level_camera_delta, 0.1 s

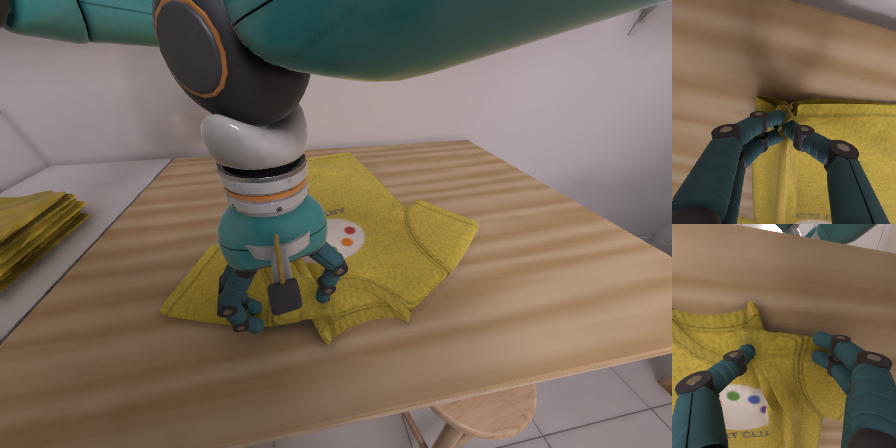R -55 240 143, -3 100 -2, -94 -3 -34, 65, tips 0 -42 145, 12 40 147, -12 40 147. L -200 223 531, -2 100 0, 94 2 34, 0, tips 0 6 142, 12 -6 144, -12 -6 144. Base. Head 35 40. Camera 266, 0 64 77, 100 0 0

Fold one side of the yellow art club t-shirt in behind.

R499500502501500498501t500499500i500500500m500500500 L500500500t500483490i500514493m500514493 B500500500
